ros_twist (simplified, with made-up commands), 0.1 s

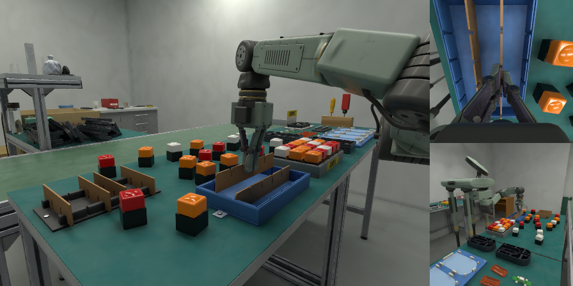R 504 215 70, -1 6 -100, 100 2 -1, 2. Base. Camera 189 689 241, 65 -73 -21, -74 -67 0

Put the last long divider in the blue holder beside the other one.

twist: {linear: {x: -0.003, y: 0.003, z: -0.023}, angular: {x: 0.00, y: 0.00, z: 0.00}}
gripper: {position: 0.000}
cmd_vel: {linear: {x: 0.000, y: 0.000}, angular: {z: 0.00}}
